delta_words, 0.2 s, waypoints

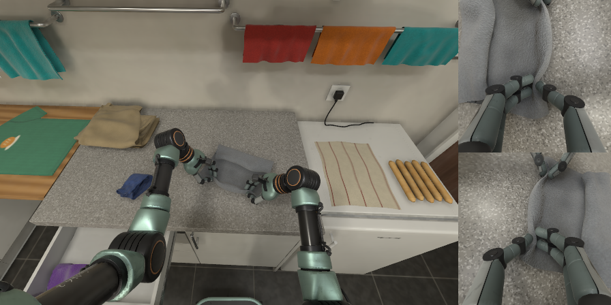R 75 667 369, -54 79 29, 17 -24 96, 4, tips 0 -11 145, 12 9 147, -12 10 146. L -69 667 432, 47 88 3, -38 24 -90, 3, tips 0 10 146, 12 -10 147, -12 -11 146. Base. Head 0 50. Camera 837, 0 77 64, 100 0 0

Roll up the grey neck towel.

R down 1 away 1 tipaway 0 close 3t500508501i500493500m500493501 L down 2 away 1 tipaway 0 close 3t500499499i500509500m500507501 B500500500
